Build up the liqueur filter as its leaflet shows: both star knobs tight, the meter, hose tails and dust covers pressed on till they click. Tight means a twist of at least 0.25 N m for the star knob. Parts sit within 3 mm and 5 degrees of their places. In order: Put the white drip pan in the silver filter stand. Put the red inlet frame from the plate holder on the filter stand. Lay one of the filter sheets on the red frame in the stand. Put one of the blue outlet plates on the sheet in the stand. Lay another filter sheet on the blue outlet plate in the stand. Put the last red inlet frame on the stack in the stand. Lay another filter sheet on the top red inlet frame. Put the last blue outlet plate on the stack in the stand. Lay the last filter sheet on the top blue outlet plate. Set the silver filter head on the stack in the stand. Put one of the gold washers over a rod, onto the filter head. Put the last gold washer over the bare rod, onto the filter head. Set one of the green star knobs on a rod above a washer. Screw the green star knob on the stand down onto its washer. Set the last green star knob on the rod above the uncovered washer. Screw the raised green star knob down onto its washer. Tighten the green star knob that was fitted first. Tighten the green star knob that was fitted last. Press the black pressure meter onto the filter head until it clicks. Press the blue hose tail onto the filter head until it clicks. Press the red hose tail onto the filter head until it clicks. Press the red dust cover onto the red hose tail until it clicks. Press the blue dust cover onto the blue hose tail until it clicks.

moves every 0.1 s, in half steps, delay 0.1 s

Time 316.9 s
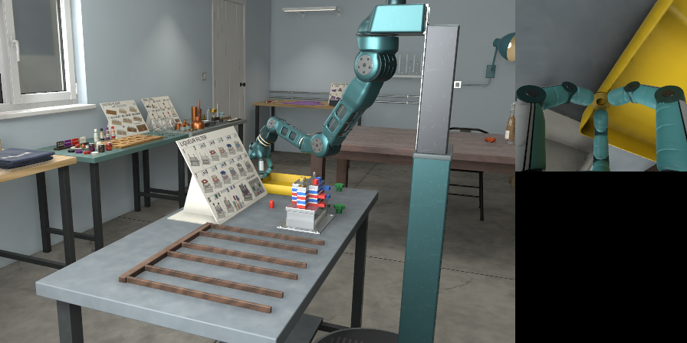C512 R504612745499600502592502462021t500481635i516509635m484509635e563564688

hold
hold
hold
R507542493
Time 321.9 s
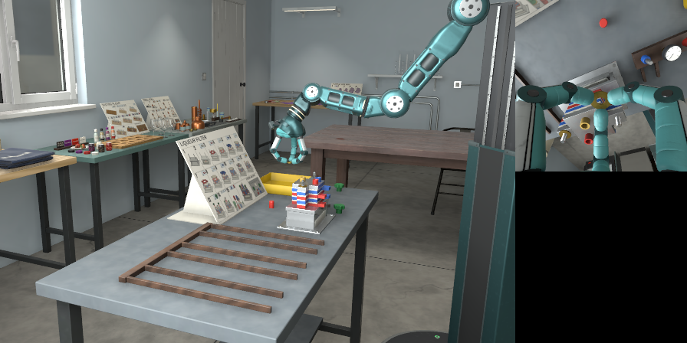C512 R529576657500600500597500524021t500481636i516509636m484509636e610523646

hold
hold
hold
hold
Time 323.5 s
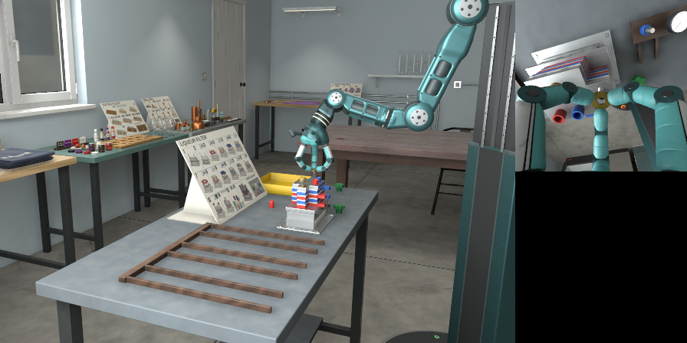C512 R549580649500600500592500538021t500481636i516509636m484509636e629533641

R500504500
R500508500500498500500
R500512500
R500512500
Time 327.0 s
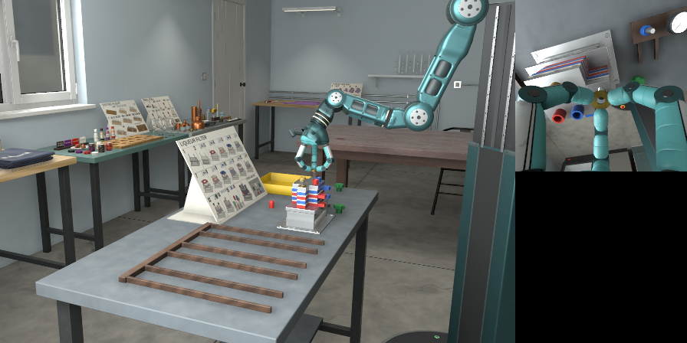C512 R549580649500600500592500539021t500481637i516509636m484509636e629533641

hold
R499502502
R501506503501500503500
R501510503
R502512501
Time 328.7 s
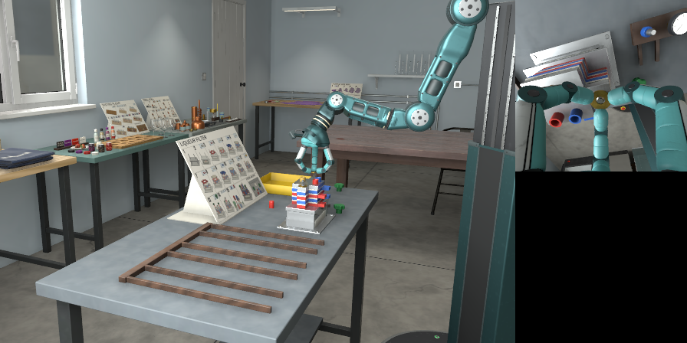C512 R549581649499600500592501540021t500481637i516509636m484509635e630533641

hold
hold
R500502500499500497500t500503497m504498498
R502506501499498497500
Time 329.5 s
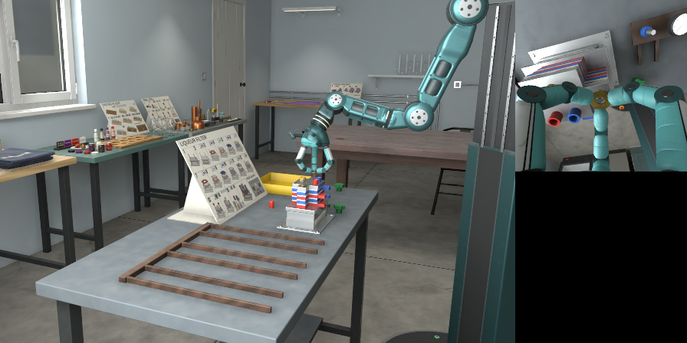C512 R549582649500600500591500540021t500481636i516509636m484509635e629533641

R501516498
R500500500m504498500
hold
hold
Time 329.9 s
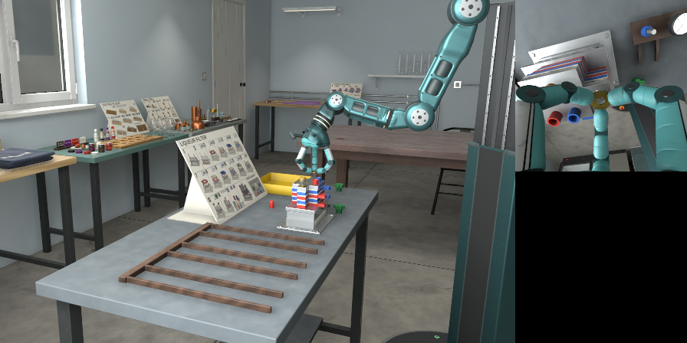C512 R549582649500600500591500540021t500481636i516509636m484509636e629533641

hold
hold
hold
R500494500
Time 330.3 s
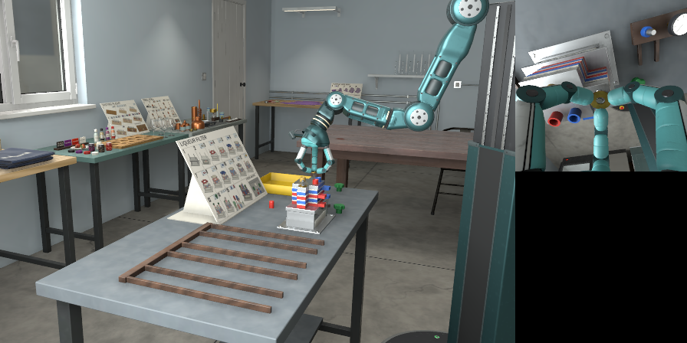C512 R549582649500600500591500540021t500481636i516509636m484509636e629533641

R500488500
R500490500
hold
hold
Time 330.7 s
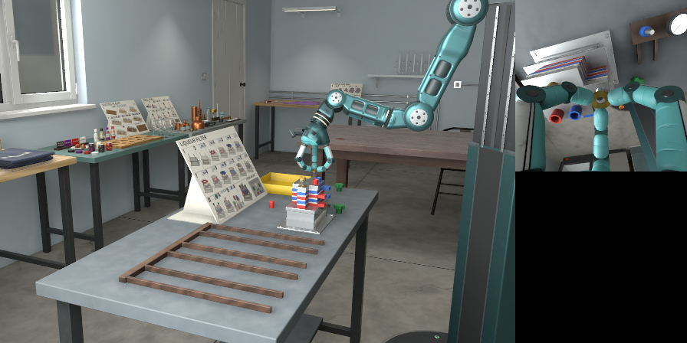C512 R549581649500600500591500540021t500481636i516509636m484509637e629533641

hold
R498502499
R498506499
R498508499501498498500
R500510500
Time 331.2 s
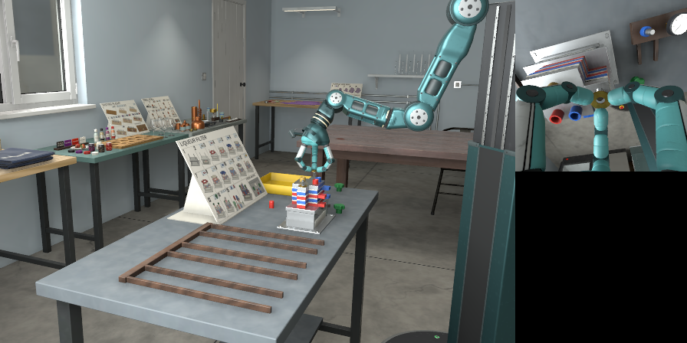C512 R549581649500600500591500540021t500481636i516509636m484509637e629533641

R500510500500500500500
R501512498
R500500500500500500500
hold
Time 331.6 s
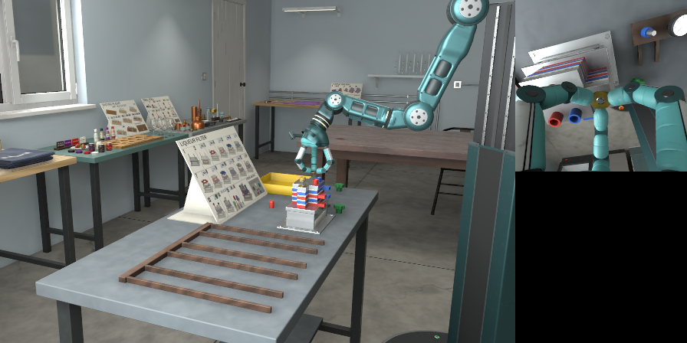C512 R549582649500600500591500541021t500481636i516509636m484509636e629533641

hold
hold
hold
Rt500503499m504498497
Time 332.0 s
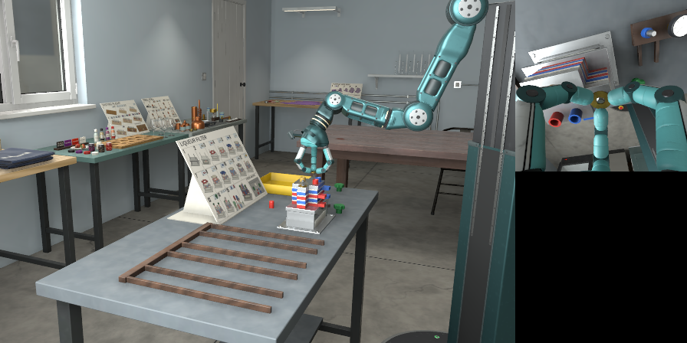C512 R549582649500600500591500541021t500481636i516509636m484509637e629533641

hold
R501496498
R501488498
R500486500
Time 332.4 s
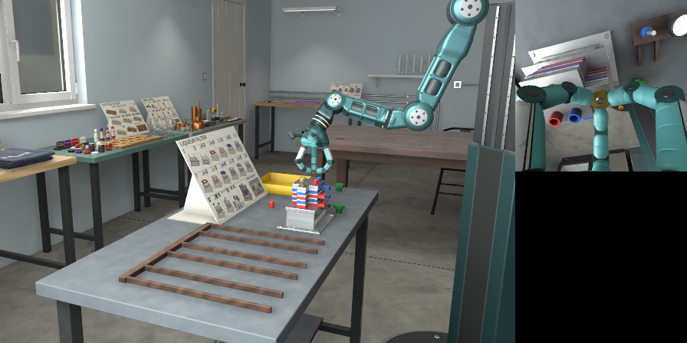C512 R549582649500600500591500541021t500481636i516509636m484509636e629533641

hold
hold
hold
R500502500i496496497
R499506497
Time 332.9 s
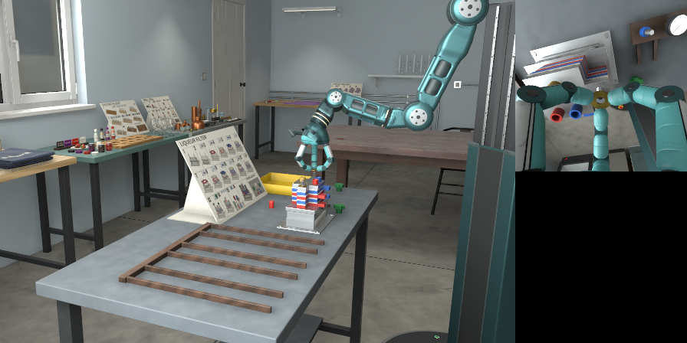C512 R549580649500600500591500541021t500481636i516509636m484509636e628533641

R499510497
R501512498
R500512500
R500512500
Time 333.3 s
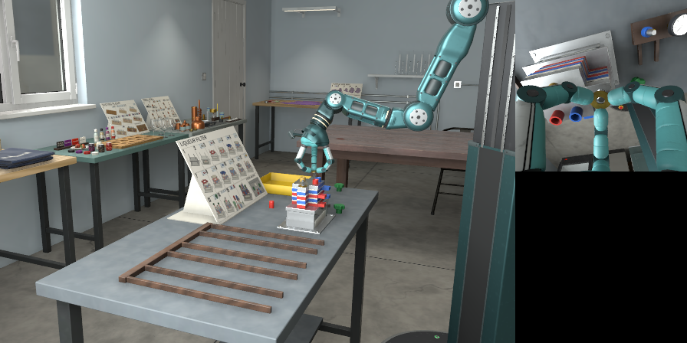C512 R549582649500600500591499541021t500481636i516509636m484509636e629533641

R500512500i496496498
R498512499
R498512499
R500512500
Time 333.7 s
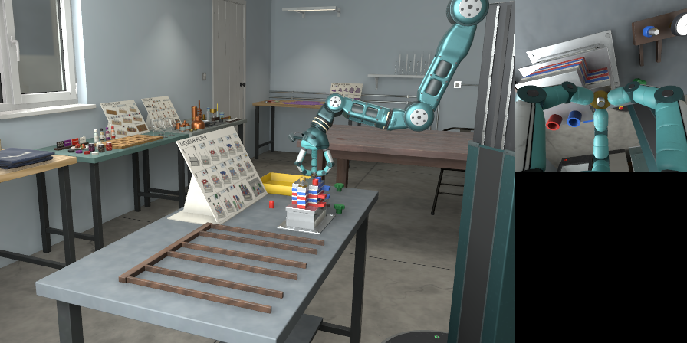C512 R549584649501600500591499541021t500481636i516509636m484509636e629533641

R500510500
R499506502
hold
hold
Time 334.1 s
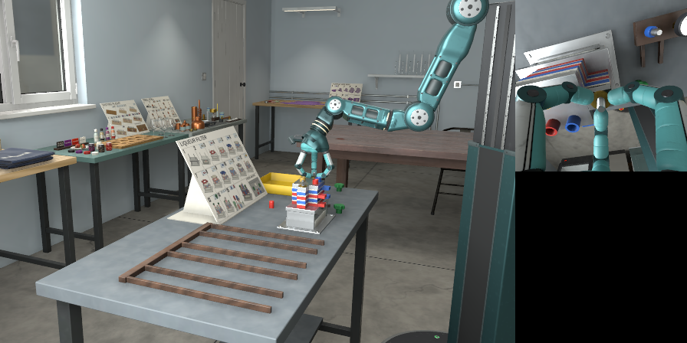C512 R549586649500600500591500541021t500481636i516509636m484509636e629533641

Ri496497497
Rt500501499i498499499m502499499
Rt500499500i501500500m499500500
hold
Rt500498500i502501500m498501500
Rt500497500i503502500m497501500
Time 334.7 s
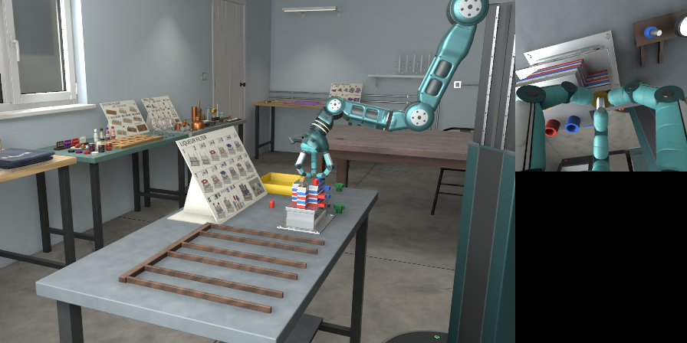C512 R549586649500600500591500541022t500480636i516509636m484510636e629533641

Rt500497500i504502500m497502500
hold
hold
hold
hold
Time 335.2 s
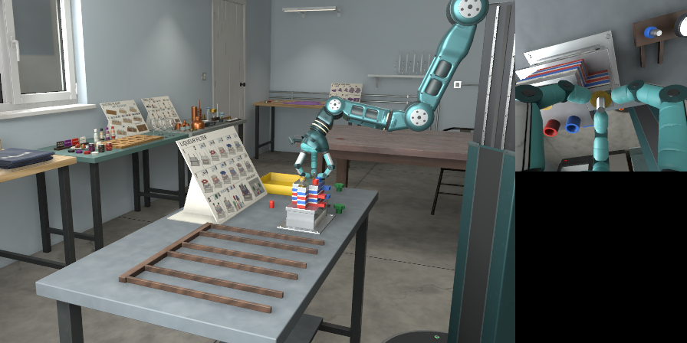C512 R549586649500600500591500541029t500477636i520512636m480511636e629533641

R500486500
R500468500
R500468500
hold
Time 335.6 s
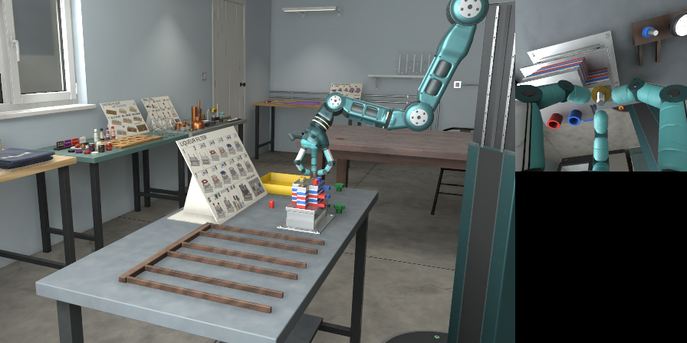C512 R549582649500600500591500541030t500477636i520512636m480511636e629533641

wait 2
Rt500499501i501500501m499501501
Rt500490509i509505509m491505509
Rt500470517i526515517m473515517
Rt500454516i543525516m457525516
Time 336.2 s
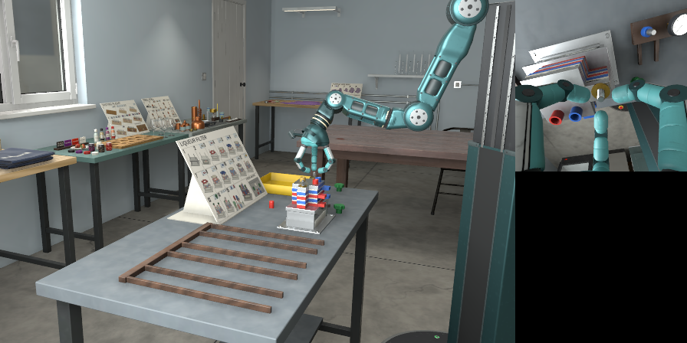C512 R549582649500600500591500541040t500472642i525514642m476514641e629533641

Rt500453507i542524507m457525507
Rt500468500i527515500m473515500
Rt500483497i514508497m486508497
Rt500493499m494503499
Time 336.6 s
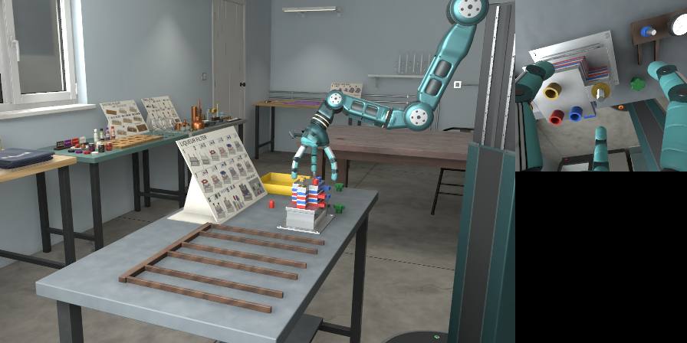C512 R549582649500600500591500541138t500423654i567539654m433539654e629533641

hold
Rt500499500
hold
R500496500t500507500i496498500m504498500
R502490501t500512500i492495500m508495500
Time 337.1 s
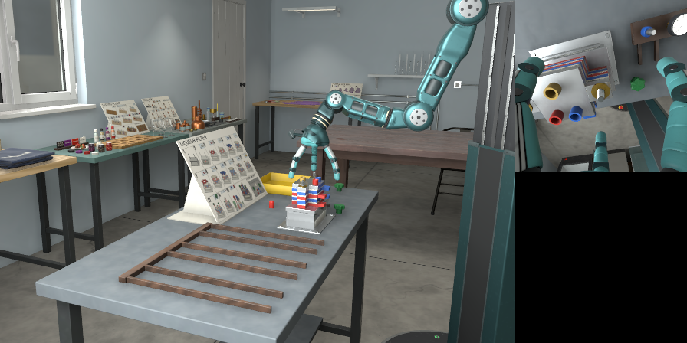C512 R549582649500600500591500541148t500416653i572542652m427542653e629533641

R503482502t500512500i490494500m510494500
R509476505t500509500i490494500m509495500
R518476509t500506500i490494500m509495500
R528480512t500505500i490494500m509495500
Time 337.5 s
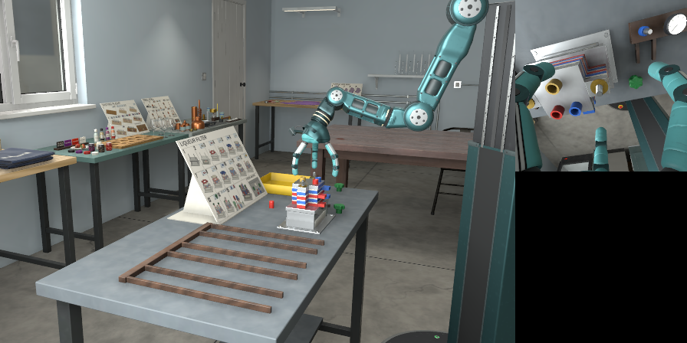C512 R550578649500600500591500541127t500429653i562536653m437536653e629533641

R535484516500502500500t500505500i490494500m509495500
R543490521t500506500i490494500m509495500
R547496523500502500500t500507500i490494500m509495500
R548502524500504500500t500508500i490494500m510494500
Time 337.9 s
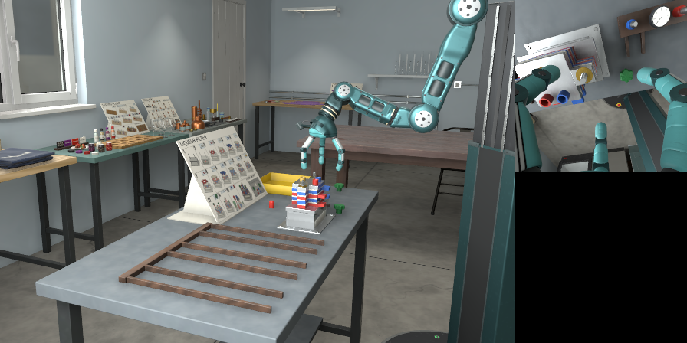C512 R559575653500600500592500540102t500437653i549528653m449530653e636535641

R547508523t500508500i491495500m510494500
R543518521t500508500i496498500m509495500
R535530519500502500500t500508500i497498500m504498500
R525542513t500508500m503498500
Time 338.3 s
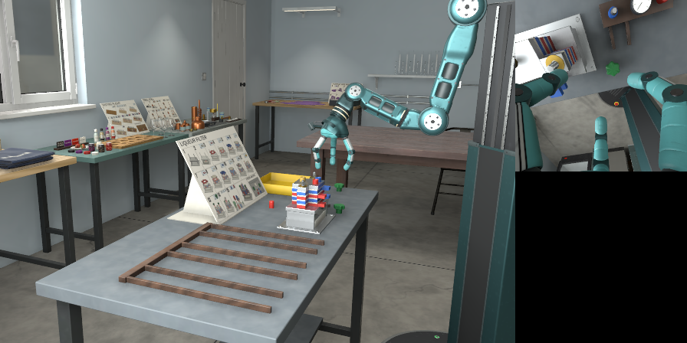C512 R568577658500600500592500538081t500447653i540523653m460523653e644536640

R518550509t500501499i497498499m503498499
R512552507t500508498i487493497m513492497
R509552505t500503500i499500500m501500500
R507550504500502500500i503502501m497502501
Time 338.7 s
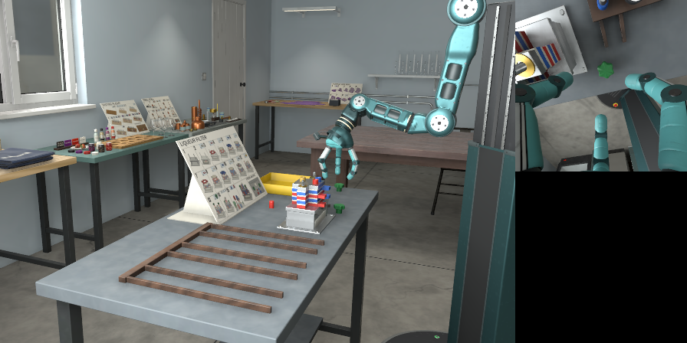C512 R571586660500600500593500538071t500452652i536521652m464521652e647537639

R507544504t500500501m494504501
R505538503
R502534501
R500530500
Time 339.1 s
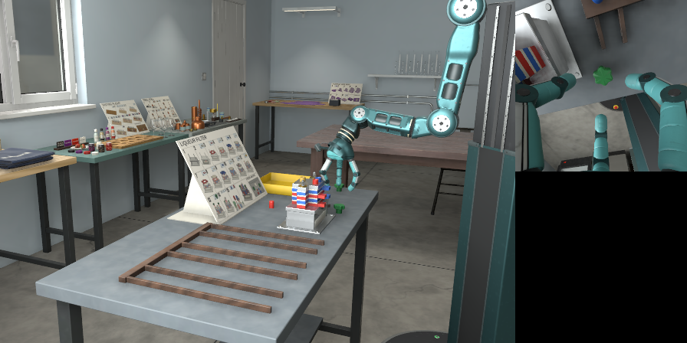C512 R573597661500600500593500537072t500455653i538522653m462522652e648537638

R500524500
R500520500
R500514500
hold
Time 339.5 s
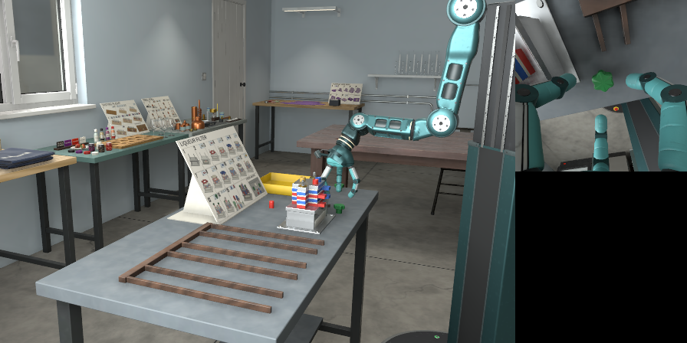C512 R573601661500600500593500537073t500455653i539522653m462522652e648537638

R500502500
hold
hold
R503522502500492500500t500504500i496498500m503498500
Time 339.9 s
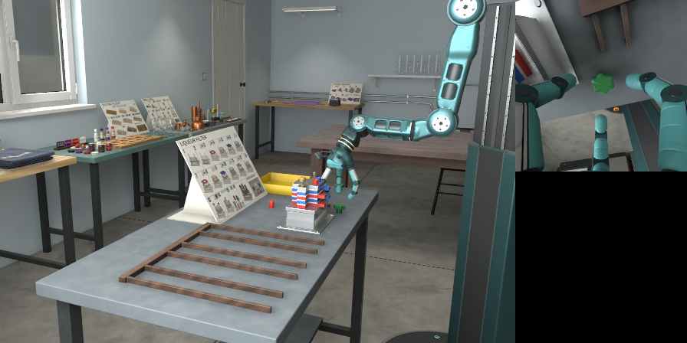C512 R573602661500600500593500537073t500455653i539522653m462522652e648537638

R506546501500486500500t500510500i491495500m508495500
R504554500500490500500t500512500i489494500m510494500
R502546501500496500500t500512500i489494500m510494500
R502528501500498500500t500513500i489494500m510494500
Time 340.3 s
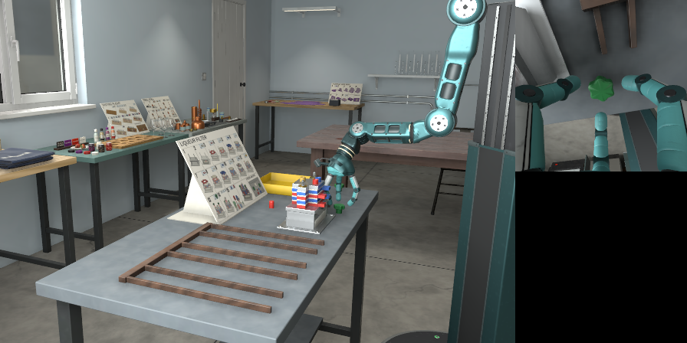C512 R574611661500600500590500543053t500466653i530517653m469518652e646537640

R502510501t500513500i489494500m510494500
Rt500513500i489494500m510494500
Rt500513500i489493500m511494500
Rt500505498i494496497m506497498
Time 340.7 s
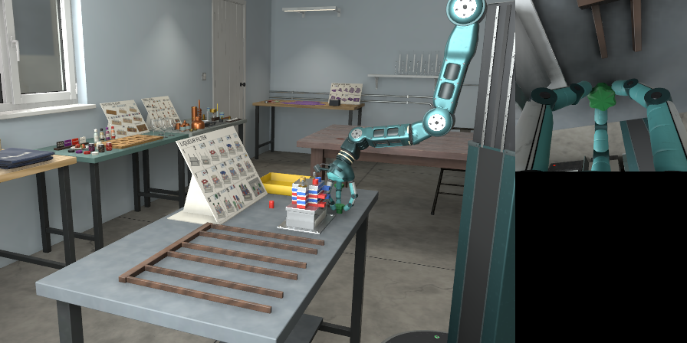C512 R574613661500600500590500544030t500479654i520512654m479512653e646537640

Rt500514491i482489488m518490489
Rt500523485i471483478m529483479
Rt500526485i468482477m531482478
Rt500524486i469483479
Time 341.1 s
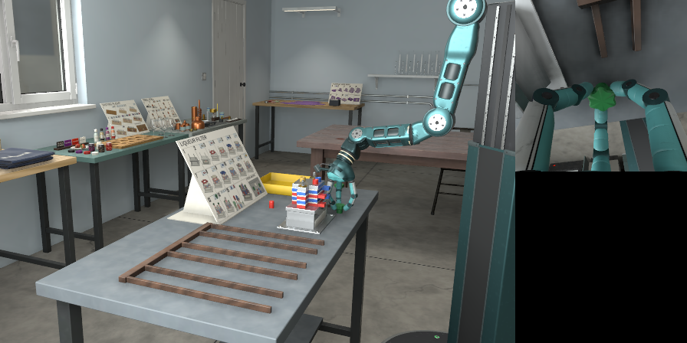C512 R574614661500600500590500544027t500480652i519511652m480512652e646537640

hold
hold
R497470498500498500500
R494438494500494500500
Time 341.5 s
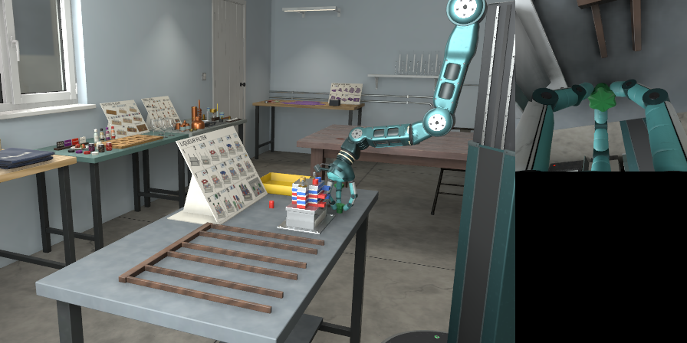C512 R574613661500600500590500544027t500480652i519511652m480512652e646537640

R485410482500486500500
R476394469500476500500
R468382464500468500500
R462382458498462499500
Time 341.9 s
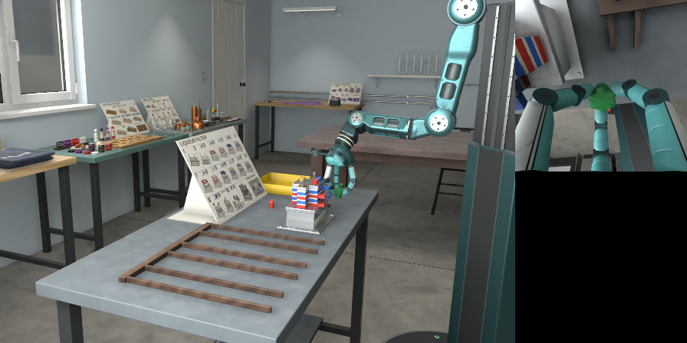C512 R570593657499600500584501555027t500480652i519511652m480512652e644536640

R448398443499450497500
R435418426499438497500
R422450411498424499500
R415478405498416499500
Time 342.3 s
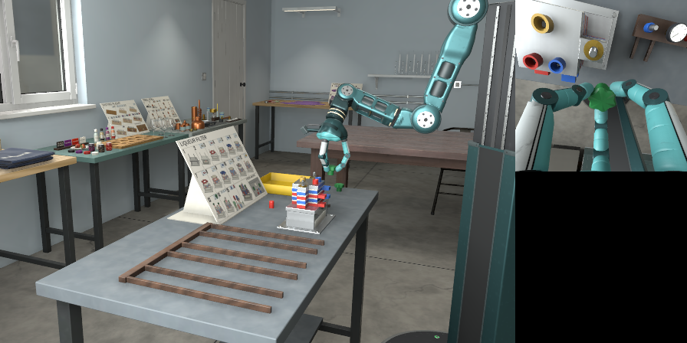C512 R559573644500600500556500583027t500480652i519511652m480512652e627532641

R413494404500418500500
R420498408499422502500
R438502428497438501500
R457504451498456499500
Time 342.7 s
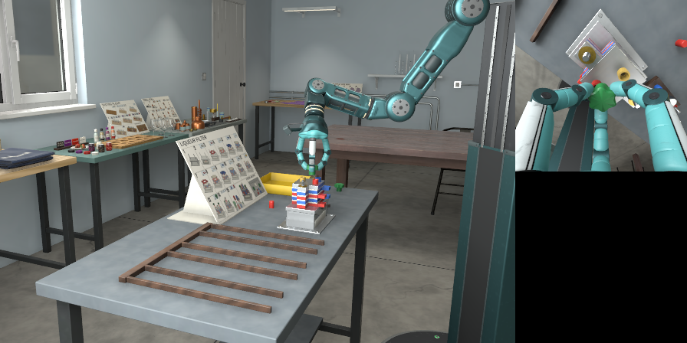C512 R542572625500600501501499600027t500480652i519511652m480512652e606521637

R478504475500478500500
R493500491499494502500
hold
hold
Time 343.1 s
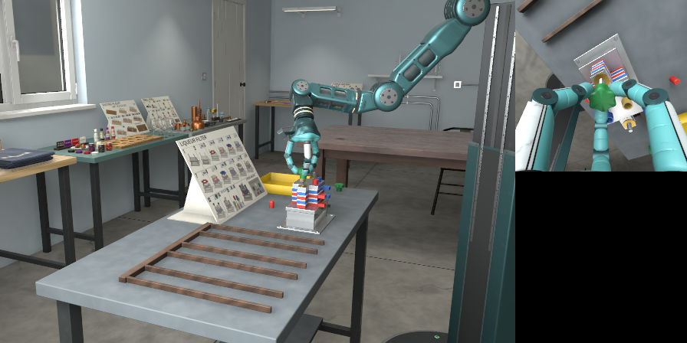C512 R537573620500600500487500599027t500480652i519511652m480512652e601517636

hold
hold
R500502500
R500506500500498500500
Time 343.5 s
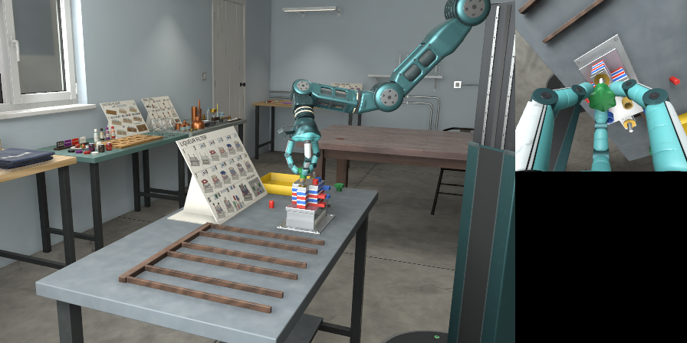C512 R537573620500600500487500599027t500480652i519511652m480512652e601517636

R500510500
R500510500
R500512500
R500512500
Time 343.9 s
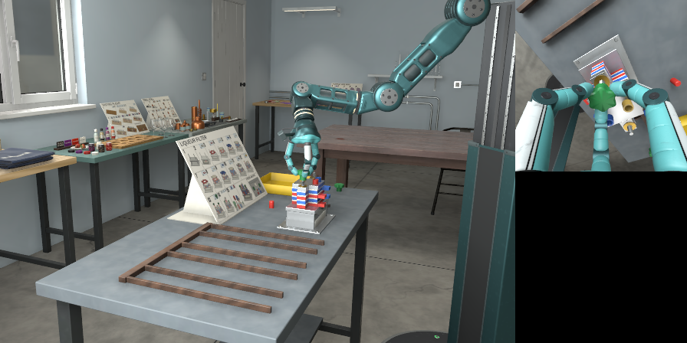C512 R537575620500600500486500599027t500480652i519511652m480512652e601517636

R500510500
R500510500
R500510500
R500510500
